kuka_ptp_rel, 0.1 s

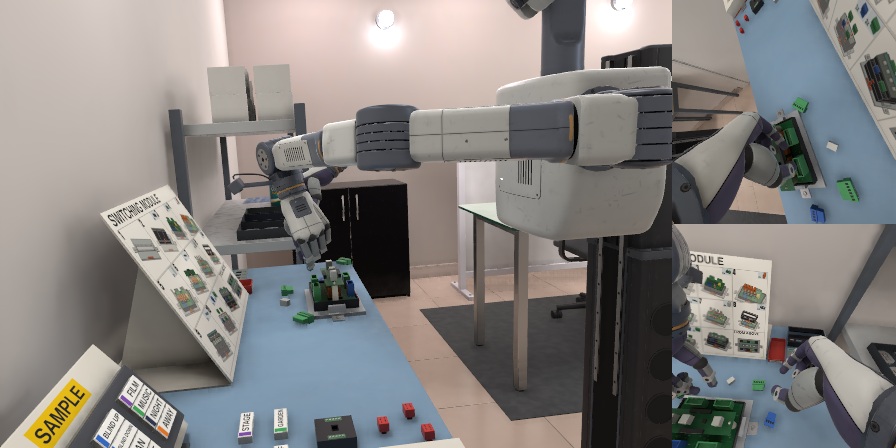R joints 114 84 -117 123 -111 43 -106, 516 -298 164, 13 49 -86, 97 -26 0, 10, tips 15 29 124, 15 65 126, 6 44 75, -10 40 66, -22 39 60. L joints 91 -15 -97 48 -75 103 -14, 518 -142 99, -11 -42 -90, 32 -87 37, 11, tips 15 -28 124, 15 -65 125, 6 -43 74, -10 -41 66, -22 -39 59. Torso joints 636. Base. Camera 560 860 351, -11 -98 -18, -99 12 -6

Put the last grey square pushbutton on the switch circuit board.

R: PTP_REL {A1 -0.08, A2 -0.08, A3 -0.06, A4 0.03, A5 -0.22, A6 -0.06, A7 0.21}
L: PTP_REL {A1 -0.79, A2 -0.18, A3 0.64, A4 1.86, A5 -5.70, A6 -0.17, A7 -2.51}
L: GRIP(10.6)
SET_torso({t1 0.8})
